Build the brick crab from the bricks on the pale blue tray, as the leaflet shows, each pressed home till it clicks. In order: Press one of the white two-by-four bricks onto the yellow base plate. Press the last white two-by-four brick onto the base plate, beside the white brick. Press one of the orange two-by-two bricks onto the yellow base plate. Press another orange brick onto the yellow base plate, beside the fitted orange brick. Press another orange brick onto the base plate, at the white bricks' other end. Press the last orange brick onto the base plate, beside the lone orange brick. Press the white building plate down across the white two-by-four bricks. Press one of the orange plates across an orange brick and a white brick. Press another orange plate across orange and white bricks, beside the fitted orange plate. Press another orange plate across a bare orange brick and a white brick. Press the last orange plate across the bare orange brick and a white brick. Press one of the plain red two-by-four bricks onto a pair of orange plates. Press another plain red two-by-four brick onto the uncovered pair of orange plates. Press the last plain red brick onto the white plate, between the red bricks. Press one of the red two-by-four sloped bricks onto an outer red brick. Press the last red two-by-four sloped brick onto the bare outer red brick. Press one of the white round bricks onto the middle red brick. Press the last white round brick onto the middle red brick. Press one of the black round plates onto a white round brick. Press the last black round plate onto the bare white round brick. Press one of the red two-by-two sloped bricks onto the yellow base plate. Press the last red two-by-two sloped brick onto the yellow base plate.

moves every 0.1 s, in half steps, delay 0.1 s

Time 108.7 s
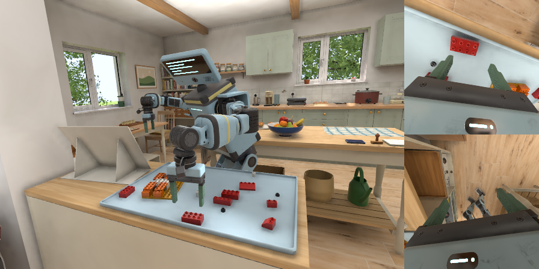C512 R398569631500600500517500599110e419519705 L484593402499600501405499531082e540532455

L512516470498502499500
L504510488
hold
hold
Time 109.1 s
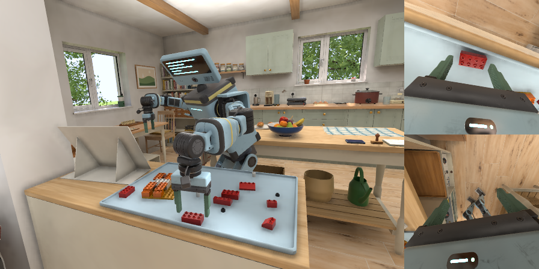C512 R398569631500600500517500599110e419519705 L487596396500600500405500532082e535533455

hold
hold
L497500501
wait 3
L499510502
